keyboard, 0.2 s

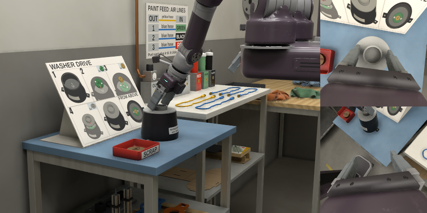R 292 160 1624, -62 76 -21, -32 1 95, 94. L -3 268 1514, -46 84 30, 54 0 84, 76. Camera 386, 0 18 98, 100 0 0

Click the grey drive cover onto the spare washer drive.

L> d4 r17 s4 z18
